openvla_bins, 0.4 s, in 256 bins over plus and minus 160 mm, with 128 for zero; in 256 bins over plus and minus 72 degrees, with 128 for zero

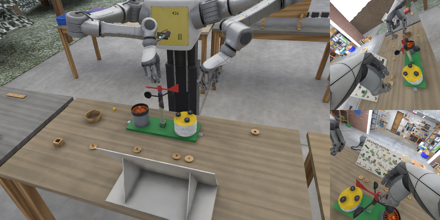R -34 -152 1110, 29 81 50, -30 58 -76, 29, tips 15 28 134, 25 73 136, 7 74 136, -11 44 71. L 189 -107 1011, 7 80 59, 96 -21 17, 24, tips 15 -31 134, 25 -70 136, 7 -71 135, -11 -44 71. Base. Camera 847, -7 -80 -59

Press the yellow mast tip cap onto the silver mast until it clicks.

81 124 107 127 111 118 72 128 128 128 128 128 128 128 128 128 128 128 128 128 128 128 128 128 128 58 128 128 128 128 128 128 128 128 128 128 128 128 128 128 128
